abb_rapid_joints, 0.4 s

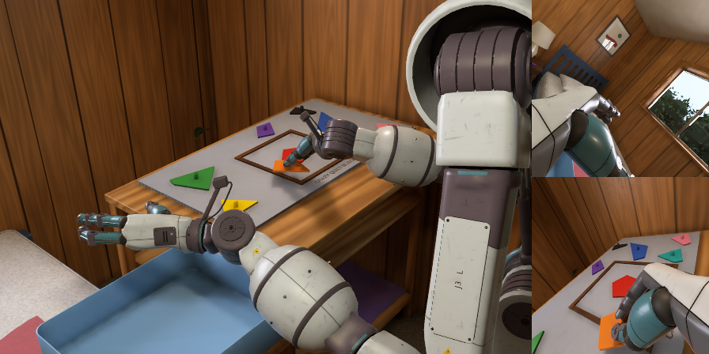R joints 10 22 -23 118 -29 -83 126, 616 -250 77, 73 13 -67, 13 -99 -5, 0, tips 21 44 153, 24 72 155, 9 55 79. L joints -2 25 2 122 -35 -39 133, 632 385 238, 95 -26 -18, -29 -94 -16, 119, tips 21 14 152, 30 -130 154, 6 -130 154. Torso joints 553. Base. Camera -173 1083 865, 48 -73 -48, -85 -53 -4
T_ROB_R: MoveAbsJ [10.2,21.5,-22.6,117.6,-29.2,-82.6,126.4], vmax, fine, tool0;
T_ROB_R: g_MoveTo 0.0;
T_ROB_R: Set_thumb [20.9,43.5,153.0];
T_ROB_R: Set_index [24.3,71.9,154.7];
T_ROB_R: Set_middle [8.7,54.9,79.0];
T_ROB_L: MoveAbsJ [-1.6,25.0,1.6,122.2,-35.2,-38.7,133.1], vmax, fine, tool0;
T_ROB_L: g_MoveTo 119.0;
T_ROB_L: Set_thumb [21.4,13.5,151.9];
T_ROB_L: Set_index [29.9,-129.6,153.6];
T_ROB_L: Set_middle [5.8,-130.1,154.5];
Set_torso [553.2];
Set_base [0.0,0.0,0.0];

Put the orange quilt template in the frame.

T_ROB_R: MoveAbsJ [5.4,41.1,-18.9,119.1,-2.8,-56.4,114.9], vmax, fine, tool0;
T_ROB_R: Set_thumb [22.5,56.5,149.3];
T_ROB_R: Set_index [26.5,58.1,150.0];
T_ROB_R: Set_middle [8.7,54.9,78.9];
T_ROB_L: MoveAbsJ [-1.7,24.9,1.6,122.0,-35.4,-38.6,133.2], vmax, fine, tool0;
Set_torso [554.3];
Set_base [-0.1,-0.1,0.0];
